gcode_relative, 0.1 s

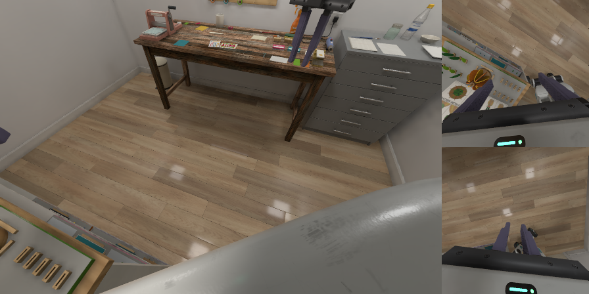R 535 -393 326, 0 0 -100, -86 -51 0, 30. L 434 359 330, 0 0 -100, 0 -100 0, 128. Base. Head -18 52. Camera 141 -23 531, 58 -19 -79, -31 -95 0

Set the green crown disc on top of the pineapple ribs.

M100 (base) 0.0 0.0 2.0
